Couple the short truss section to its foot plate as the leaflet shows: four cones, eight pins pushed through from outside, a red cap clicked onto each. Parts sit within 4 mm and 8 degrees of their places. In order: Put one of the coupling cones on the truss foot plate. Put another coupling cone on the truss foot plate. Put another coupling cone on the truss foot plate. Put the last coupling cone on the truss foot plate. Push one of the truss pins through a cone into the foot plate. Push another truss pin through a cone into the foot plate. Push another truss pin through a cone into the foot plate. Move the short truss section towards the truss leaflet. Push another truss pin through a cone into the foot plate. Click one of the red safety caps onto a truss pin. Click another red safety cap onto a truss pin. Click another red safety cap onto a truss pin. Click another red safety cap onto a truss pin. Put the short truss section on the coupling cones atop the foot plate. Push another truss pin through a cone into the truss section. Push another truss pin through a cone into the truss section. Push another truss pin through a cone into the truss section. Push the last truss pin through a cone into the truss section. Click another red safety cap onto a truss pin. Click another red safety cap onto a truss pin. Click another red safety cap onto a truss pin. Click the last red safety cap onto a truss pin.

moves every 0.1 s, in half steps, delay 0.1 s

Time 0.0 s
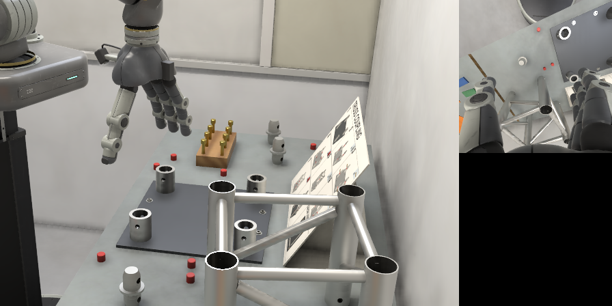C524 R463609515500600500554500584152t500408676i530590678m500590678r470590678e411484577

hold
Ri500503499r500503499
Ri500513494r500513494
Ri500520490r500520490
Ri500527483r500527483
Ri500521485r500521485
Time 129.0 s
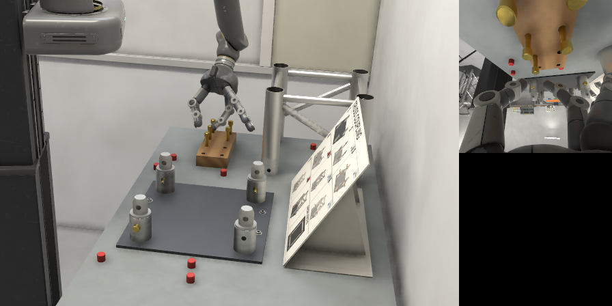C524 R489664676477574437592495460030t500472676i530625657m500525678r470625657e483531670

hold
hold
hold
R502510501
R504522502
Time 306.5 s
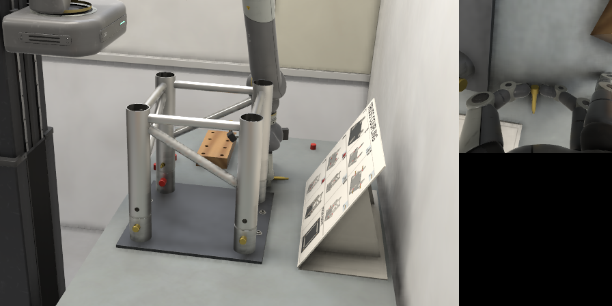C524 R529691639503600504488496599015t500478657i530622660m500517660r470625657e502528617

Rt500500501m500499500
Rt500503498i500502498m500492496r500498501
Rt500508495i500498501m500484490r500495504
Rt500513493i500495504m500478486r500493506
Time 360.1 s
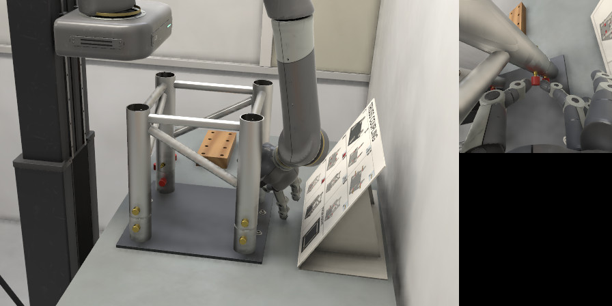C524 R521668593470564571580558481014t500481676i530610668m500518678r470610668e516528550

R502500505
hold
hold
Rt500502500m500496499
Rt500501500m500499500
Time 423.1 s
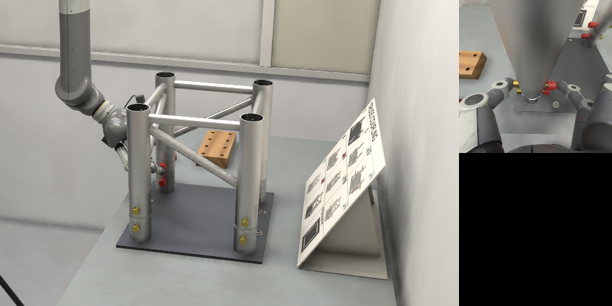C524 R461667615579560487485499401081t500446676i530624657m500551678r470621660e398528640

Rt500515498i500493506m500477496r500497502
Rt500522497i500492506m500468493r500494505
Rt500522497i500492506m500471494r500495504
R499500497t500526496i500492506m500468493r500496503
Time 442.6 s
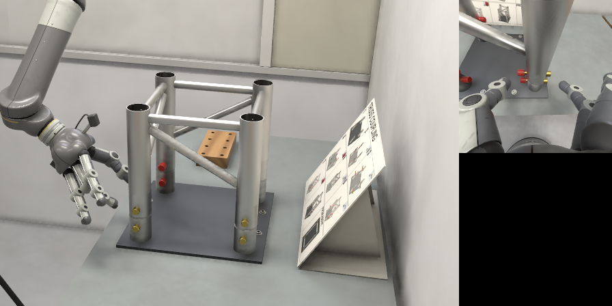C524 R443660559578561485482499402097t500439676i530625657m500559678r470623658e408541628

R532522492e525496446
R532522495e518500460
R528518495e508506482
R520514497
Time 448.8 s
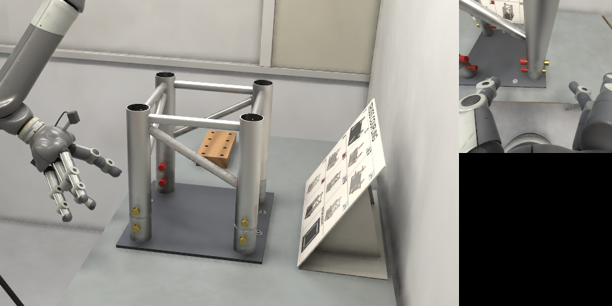C524 R432659560579560486484499401140t500417676i530625657m500580678r470625657e416537611

hold
hold
hold
hold
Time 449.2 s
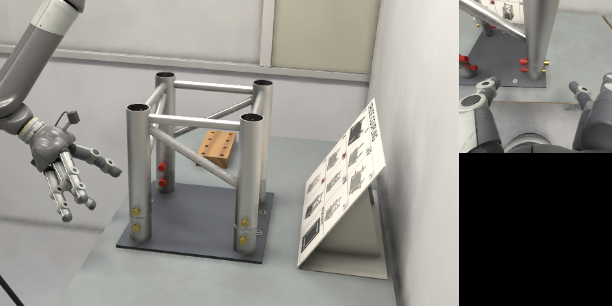C524 R432659560579560486484499401140t500417676i530625657m500580678r470625657e416537611

hold
hold
hold
hold
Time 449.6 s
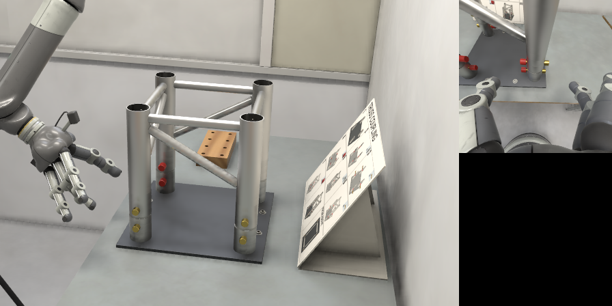C524 R432659560579560486484499401140t500417676i530625657m500580678r470625657e416537611

done
